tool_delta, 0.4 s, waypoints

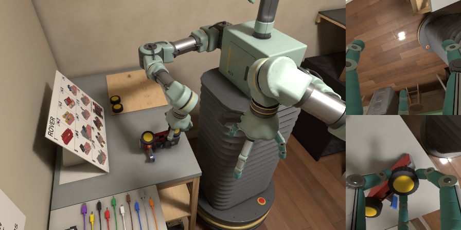R -8 717 709, -14 93 34, 57 35 -74, 49, tips 0 -32 145, 28 16 146, -29 17 145. L 194 512 416, 0 100 0, -41 0 91, 142, tips 0 82 147, 71 -41 147, -71 -41 147. Base. Camera 825, -2 67 74, 100 2 0

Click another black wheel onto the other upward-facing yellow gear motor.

R500500513500500500486t500529487i464479478m535480479 L500501500500500500500 B500500500
